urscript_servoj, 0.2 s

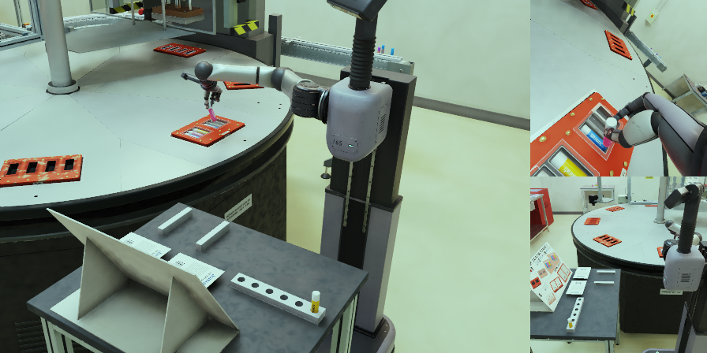R joints 96 141 90 81 48 101 -62, -100 -676 1018, 2 -19 -98, -100 -2 -1, 6, tips 13 26 104, 13 52 106, 6 38 53, -8 36 47. Torso joints 827. Base. Camera 1545 567 1791, -76 -45 -47, -52 85 3
servoj([1.6728, 2.4523, 1.5674, 1.4093, 0.8326, 1.7600, -1.0840])
rq_move(235)
set_thumb([0.013, 0.026, 0.104])
set_index([0.013, 0.052, 0.106])
set_middle([0.006, 0.038, 0.053])
set_ring([-0.008, 0.036, 0.047])
set_torso([0.827])
set_base([0.000, 0.000, 0.0000])

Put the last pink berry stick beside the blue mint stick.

servoj([1.6636, 2.4802, 1.5716, 1.3520, 0.8344, 1.7347, -1.1210])
rq_move(255)
set_thumb([0.014, 0.034, 0.102])
set_index([0.014, 0.042, 0.102])
set_base([0.000, 0.000, -0.0001])
